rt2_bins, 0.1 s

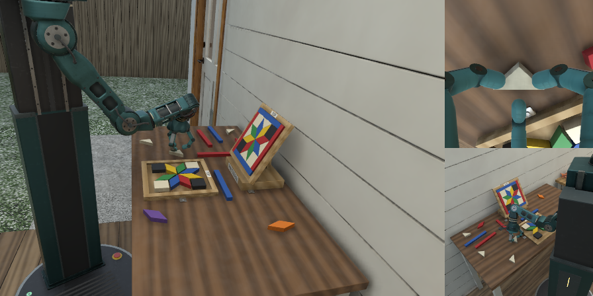R 49 450 847, 1 0 -100, 100 4 1, 35, tips 0 -26 137, 22 13 137, -22 13 136. Base. Camera 1081 -224 1431, -67 61 -42, 64 76 9

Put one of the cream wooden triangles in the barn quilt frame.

0 128 128 124 127 129 127 196 128 128 128 128 128 128 128 128 128 128 128 128
